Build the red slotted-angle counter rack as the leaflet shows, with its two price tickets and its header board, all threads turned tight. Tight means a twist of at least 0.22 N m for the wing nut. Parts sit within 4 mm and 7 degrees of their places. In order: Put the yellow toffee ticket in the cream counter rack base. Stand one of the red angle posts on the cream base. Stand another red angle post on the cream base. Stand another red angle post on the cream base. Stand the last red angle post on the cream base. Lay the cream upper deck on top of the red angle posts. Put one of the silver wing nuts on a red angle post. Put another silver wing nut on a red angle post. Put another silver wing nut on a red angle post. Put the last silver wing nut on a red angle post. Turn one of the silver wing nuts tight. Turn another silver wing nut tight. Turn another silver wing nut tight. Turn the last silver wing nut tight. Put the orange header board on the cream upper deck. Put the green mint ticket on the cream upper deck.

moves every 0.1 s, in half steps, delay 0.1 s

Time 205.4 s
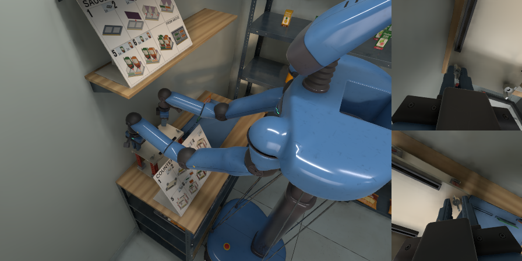C547 R457743490489599508505493600013e540695465 L424743442488599508587514454014e496701394

R500498500492568505497
R500500500492564505500
R500500500495540503500
R500500500498514501500
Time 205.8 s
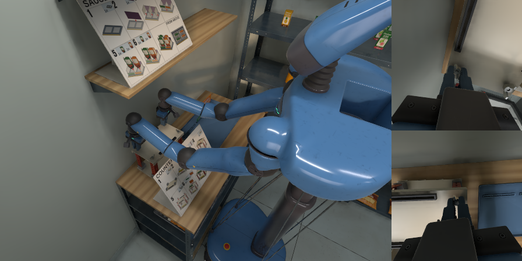C547 R457743490488599508551499586010e540695465 L424743442488599508587514454014e496701394

hold
hold
R500498500497536502503
R500498500492574505500
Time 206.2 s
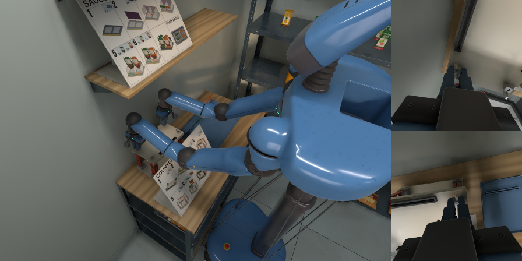C547 R457743490489599508562501579010e540695465 L424743442488599508587514454014e496701394

R500498500488592508500
R500498500489600509500
R502500499488606508497
R500500500487606509500
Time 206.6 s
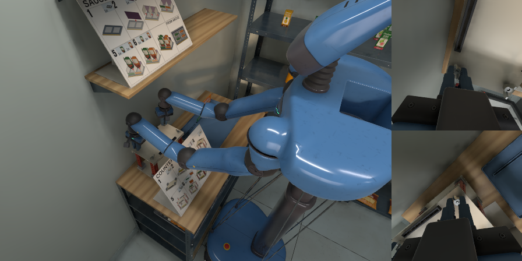C547 R457743490489599508598510515013e540695465 L424743442488599508587514453014e496701394

R500500500487606509500
R500500500487608509509
R499500498488608508500
R499500498489606509500
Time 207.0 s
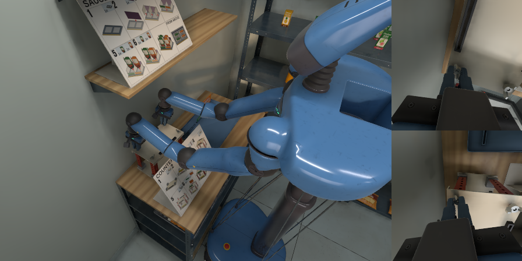C547 R457743490489599507578513439012e540695465 L424743442488599508587514454014e496701394

R500498500489602509500
R500498500488596508500
R500500500490584507500
R500500500492570505500
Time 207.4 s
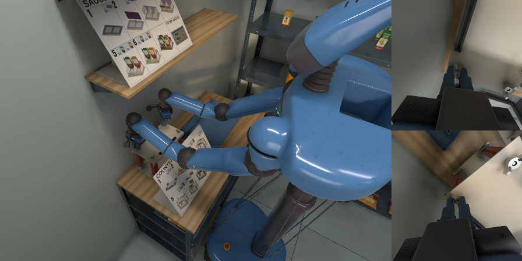C547 R457743490489599508524510404013e540695465 L424743442488599508587514453014e496701394

R500500500495542503500
R500500500498516501500
hold
hold
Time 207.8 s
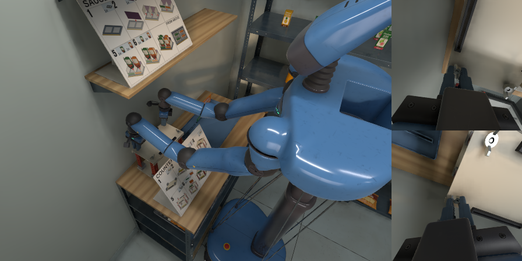C547 R457743490489599508499507400013e540695465 L424743442488599508587514453014e496701394

R500490500506462498510
R500480500509420496500
R500480500512400492500
R500488500513392491500
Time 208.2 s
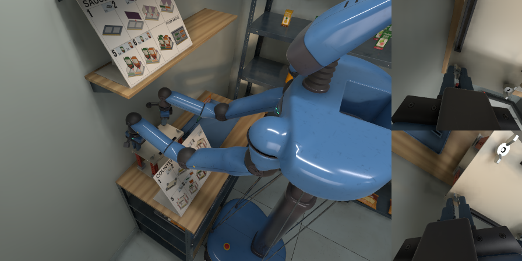C547 R457740490488599508546513412023e540695465 L424743442488599508587514453014e496701394

R500494500513388491500
R500498500512386490500
R500500500512386490500
R500500500513386491500
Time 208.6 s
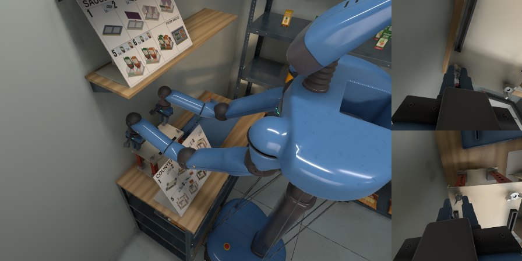C547 R456740490488599507594513469023e539694465 L424743442488599508587514453014e496701394

R502500499513386491500
R502500499513386491500
R500500500513386491500
R500500500513386491500
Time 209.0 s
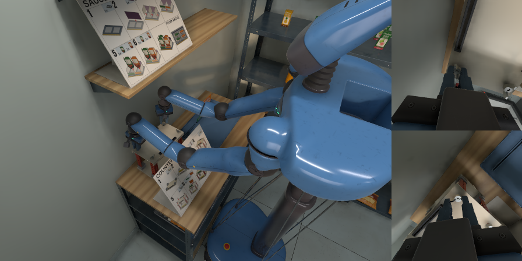C547 R457740490488599508585506553023e540695465 L424743442488599508587514453014e496701394

R500498500513386491500
R500500500513386491500
R500500500513386491500
R500502500513394491500
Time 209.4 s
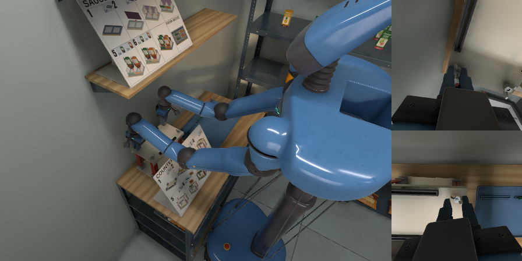C547 R457740490488599507514494599023e540694465 L424743442488599508587514453014e496701394

R500512500508434495500
R500522500502482499489
R502518499497528502500
R502506499493562504500
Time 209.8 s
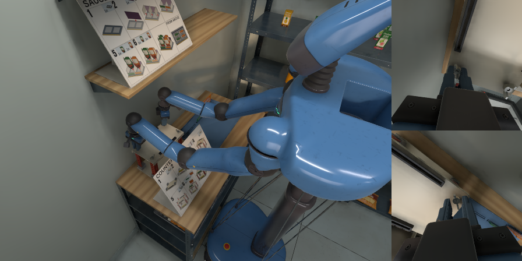C547 R457743490488599507479490597023e540695465 L424743442488599508587514453014e496701394

R500500500492572505500
R500498500492570505500
R500498500492570505497
R500500500493566504500
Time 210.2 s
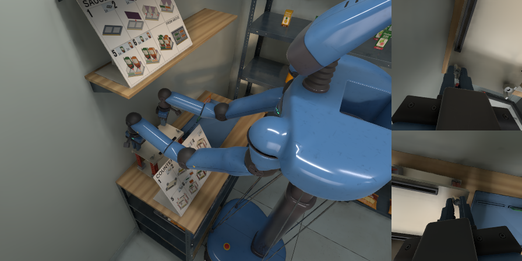C547 R457743490489599507530496595014e540695465 L424743442488599508587514453014e496701394

R500500500496542505500
hold
hold
R500498500503476498510 L500500500503474498507
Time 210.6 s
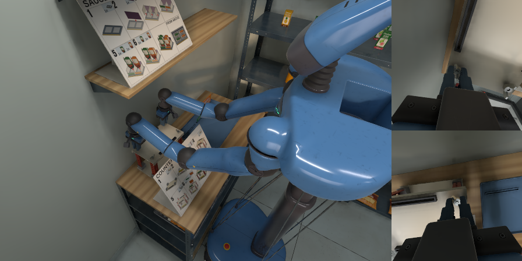C547 R457743490488599508551500586015e540695465 L424743442488599508587514453014e496701394

R500496500507454496506 L500498500505452497500
R500490500503466498500 L500490500504466500500
R500482500 L500478500503488501500
R502476499500502500500 L502470499500494500500
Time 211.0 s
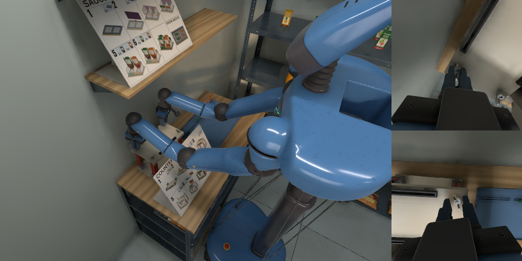C547 R456741490488599507530497595022e540695465 L424741442488599508596514476021e496701394

R503474498499506498500 L500464500500490500500
R509478492497512495500 L502466499501480497500
R515484486494520494513 L502470496504466495504
R520494483492524491500 L502478496506450494500
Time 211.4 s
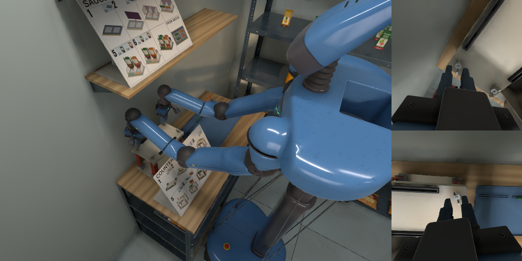C547 R458737489491599506539498592021e539694465 L424734442488599507599512492025e495698395

R521502481491528489500 L505484497506438494503
R520506483492528491500 L505488497506432494500
R517510486495522492500 L505490497506432494503
R511506491497512495500 L505488497506430494500
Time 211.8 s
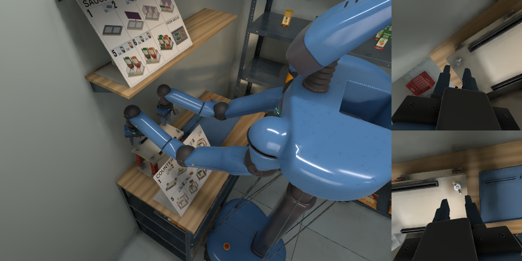C547 R462738485498600501554500584034e539694465 L425732441489599506593508535031e495698395

R502502496 L505488497506430494503
L504488495505430492500
L504490495505430492500
L505490497504432495500
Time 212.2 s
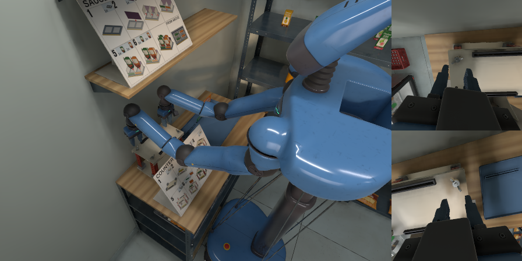C547 R463738485500600501557500582034e539694465 L426729440492600505563501578034e494697395

L505490497504430495500
L505490497504430495500
L504492495504430495500
L504498495504430495500
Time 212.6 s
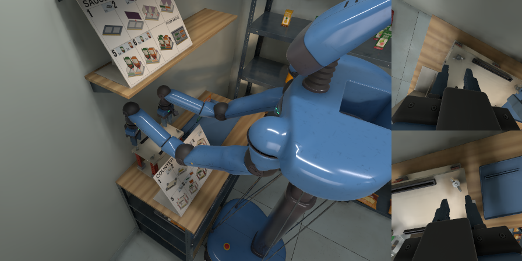C547 R463738485500600501557500582034e539694465 L427727440493600504508497600034e494696396

L504504495504430495500
L507510496501430494500
L507512496501430494500
L505514497502430496500
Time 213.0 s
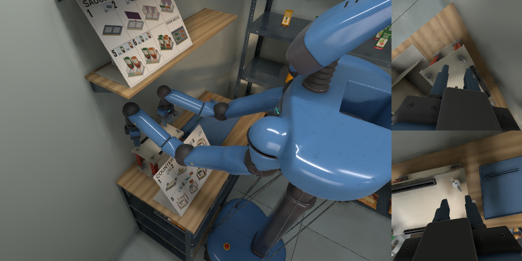C547 R463738485500600501557500582034e539694465 L428729439495600502456496590034e494697395

L504514495502430496500
L504514495502430496500
L505514497501430497500
L505516497501430497500
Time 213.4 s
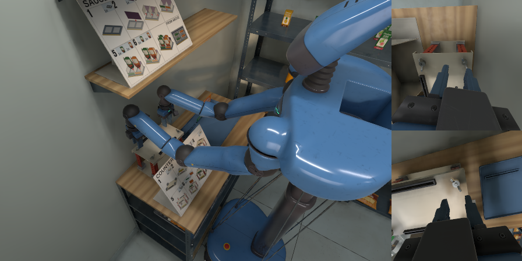C547 R463738485500600501557500582034e539694465 L429732438497600501416497554034e495698395

L505516497501430497500
L504514495501430497500
L505514497501430497500
L505514497499434498500
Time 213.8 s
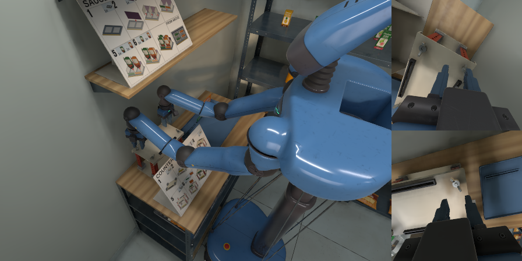C547 R463738485500600501557500582034e539694465 L430736437499600501400499504034e495699394

L503514498499440498500
L503510498500452500500
L502506496500466500500
L502502499500482500500
